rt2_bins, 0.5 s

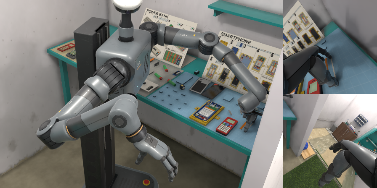R 351 -495 253, 0 0 -100, 100 0 0, 96, tips 17 -13 122, 29 106 123, 6 107 125, -18 107 121. L 659 136 16, 0 1 -100, -24 -97 -1, 50, tips 15 -1 124, 28 -91 125, 6 -44 67, -13 -41 59. Base. Camera 519 -1188 1026, -25 78 -57, 95 32 2

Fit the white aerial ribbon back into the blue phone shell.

0 128 128 128 128 128 128 0 128 128 128 128 128 128 128 128 128 128 128 128 128 128 136 128 128 128 161 128 129 128 128 127 128 128 127 126 128 127 126 128 128 128
